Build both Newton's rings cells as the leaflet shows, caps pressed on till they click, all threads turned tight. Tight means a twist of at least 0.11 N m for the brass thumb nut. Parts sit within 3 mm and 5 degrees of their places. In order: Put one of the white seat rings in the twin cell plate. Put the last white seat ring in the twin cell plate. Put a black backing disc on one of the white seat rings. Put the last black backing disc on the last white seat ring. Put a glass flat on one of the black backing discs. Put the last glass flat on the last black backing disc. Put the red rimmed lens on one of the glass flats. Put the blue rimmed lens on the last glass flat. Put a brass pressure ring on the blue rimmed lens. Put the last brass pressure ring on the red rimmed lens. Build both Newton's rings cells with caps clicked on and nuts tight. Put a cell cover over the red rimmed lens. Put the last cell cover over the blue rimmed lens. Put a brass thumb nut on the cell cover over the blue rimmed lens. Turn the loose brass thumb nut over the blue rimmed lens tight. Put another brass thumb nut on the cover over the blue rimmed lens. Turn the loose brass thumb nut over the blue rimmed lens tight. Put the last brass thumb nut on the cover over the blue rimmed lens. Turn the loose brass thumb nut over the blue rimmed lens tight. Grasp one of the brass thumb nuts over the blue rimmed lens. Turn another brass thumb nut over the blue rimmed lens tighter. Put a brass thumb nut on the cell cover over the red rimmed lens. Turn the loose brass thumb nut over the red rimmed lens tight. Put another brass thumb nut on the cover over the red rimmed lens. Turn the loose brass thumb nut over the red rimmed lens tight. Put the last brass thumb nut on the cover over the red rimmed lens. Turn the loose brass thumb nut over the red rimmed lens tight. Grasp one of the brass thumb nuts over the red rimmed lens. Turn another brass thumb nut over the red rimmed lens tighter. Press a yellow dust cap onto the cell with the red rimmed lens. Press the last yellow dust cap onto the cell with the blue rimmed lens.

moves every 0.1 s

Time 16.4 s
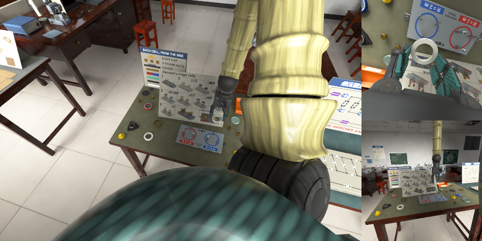C554 R552669387500600500404500528054e550492376 E462554

R493534469
R495527479
R498518489
R499508495
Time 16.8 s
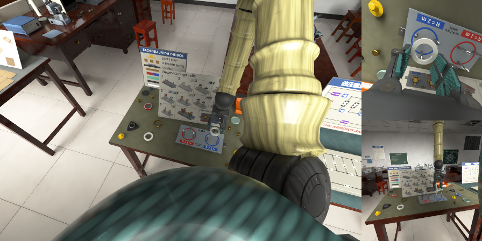C554 R550682377500600500404500528054e555504384 E462554

R499501498
hold
hold
R499504499
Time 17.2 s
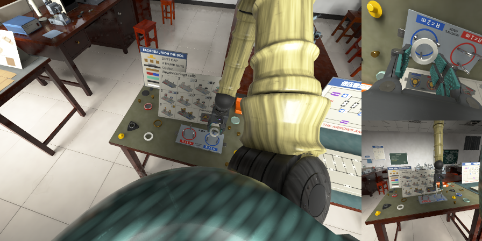C554 R550682377500600500404500528054e556504384 E462554

R498508498
R498510498
R499511499
R499516499
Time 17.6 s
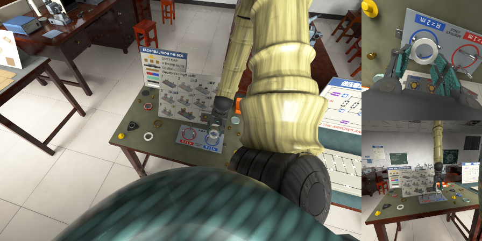C554 R549687376500600500404500528054e556509387 E462554

R499521499
R500524500
R500524500
R500519499
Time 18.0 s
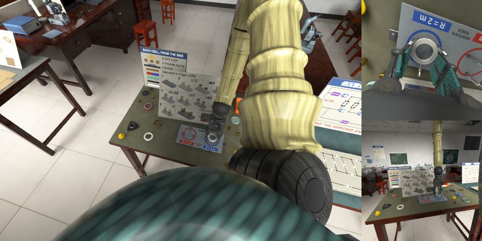C554 R549697376500600500404500528054e558520392 E462554

R499512499
R500505498
hold
R500500500
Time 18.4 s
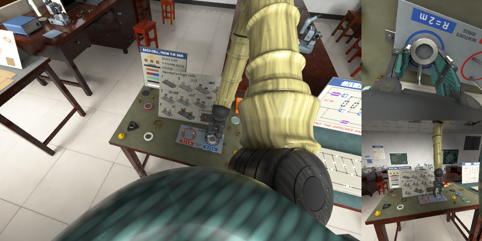C554 R549700376500600500404500528054e559524393 E462554

hold
R499500500500500500512
hold
hold
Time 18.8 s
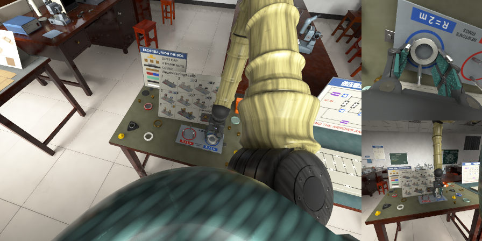C554 R549700376500600500404500528067e559524393 E462554

hold
R500498499
R500492499
R499483500
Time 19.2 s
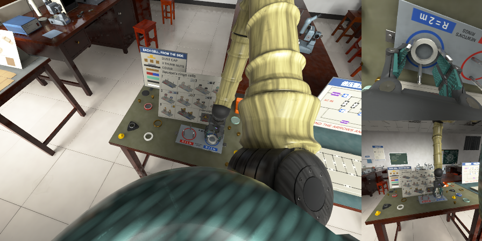C554 R549699376500600500404500528066e559522392 E462554

R499469500
R496459499
R483460500
R469468502
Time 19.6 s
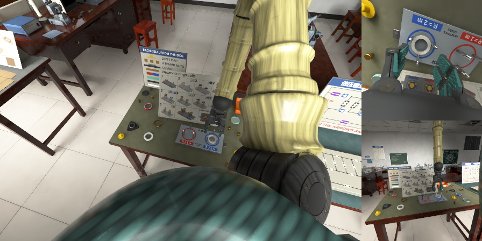C554 R546684377499600500404499528066e553506386 E462554

R457482503
R450494504
R449500504
R448500504
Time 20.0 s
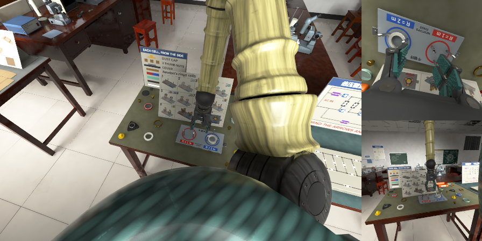C554 R528679378500600500404500528066e530501383 E462554

R448500503
R448500502
R448500504
R449500504
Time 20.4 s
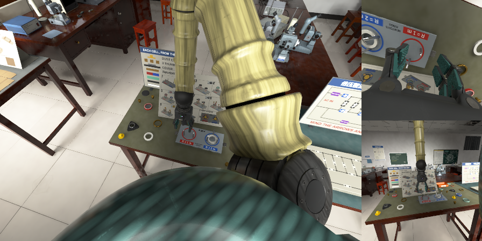C554 R505679379500600500404500528066e506501378 E462554

R449499504
R449500503
R449500503
R448500504
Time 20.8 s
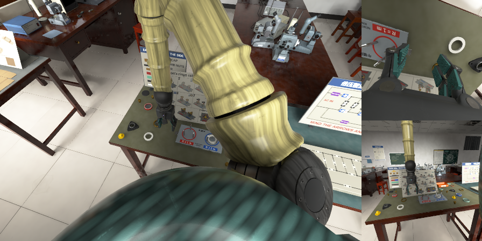C554 R483679381500600500404500528066e484502368 E462554

R449501504
R451505503
R459517503500499500500
R470528503
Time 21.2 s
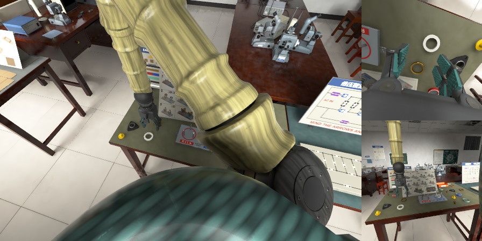C554 R459683383500600500404500528066e465508357 E462554

R484528502
R495520501
R500509500501500501500
hold
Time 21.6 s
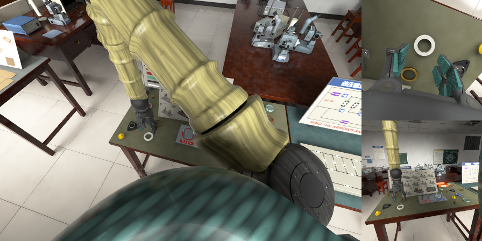C554 R454692383500600500404500528066e461517359 E462554

hold
hold
R500500500
hold
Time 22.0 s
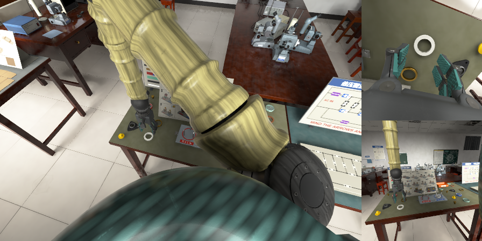C554 R454692383500600500404500528066e461516359 E462554

R500500500
hold
R501500500
R501500500
hold
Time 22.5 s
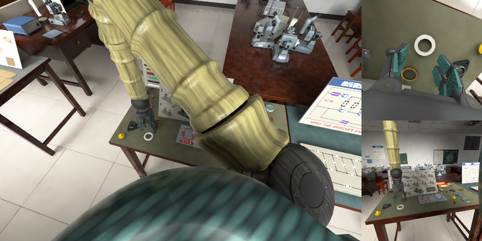C554 R455692383500600500404500528066e462516360 E462554

hold
R499505499
R499511499
R499518499
